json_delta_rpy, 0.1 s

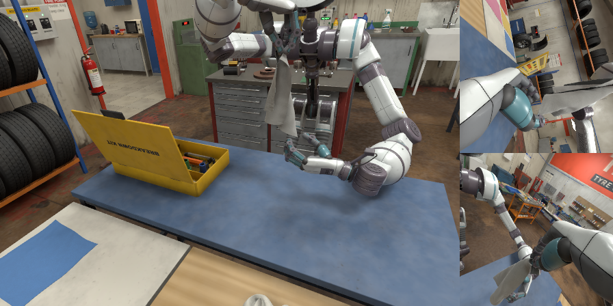R 743 53 520, -12 17 -98, -52 83 21, 0, tips 20 51 154, 31 66 155, 6 61 155. L 730 113 211, -60 -73 34, -72 67 17, 44, tips 21 -26 153, 30 -90 155, 6 -90 154. Base. Camera 1564 294 668, -76 -41 -51, -44 89 -7

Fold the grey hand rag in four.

{"left": {"position": {"x": -4.0, "y": -4.5, "z": 2.3}}}
